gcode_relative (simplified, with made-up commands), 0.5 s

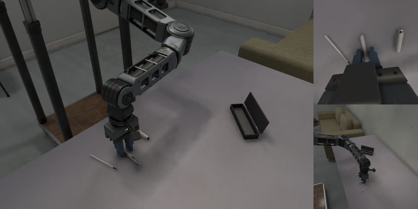R 785 -331 12, 0 0 -100, 2 100 0, 26. Camera 1273 -658 648, -56 55 -62, 71 71 -2

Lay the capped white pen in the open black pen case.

G91 G1 X0.4 Y0.7 Z2.4 A0.0 B0.0 C0.0 S21.9
